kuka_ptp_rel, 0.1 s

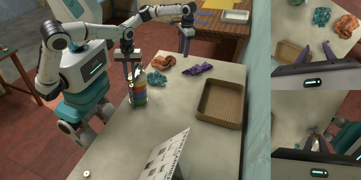R joints 153 -3 -119 95 -23 71 136, 321 52 239, 0 0 -100, -94 -34 0, 24. L joints 125 50 -110 70 108 -104 -125, 510 393 247, 0 0 -100, -59 81 0, 60. Torso joints 285. Base. Camera 737 -621 855, -38 65 -66, 89 45 -6

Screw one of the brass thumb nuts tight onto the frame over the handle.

R: PTP_REL {A1 0.69, A2 -0.42, A3 -0.86, A4 0.02, A5 1.17, A6 -0.32, A7 4.86}
R: GRIP(12.2)
L: PTP_REL {A1 -0.06, A2 -0.11, A3 -0.01, A4 -0.11, A5 0.01, A6 0.01, A7 -0.01}
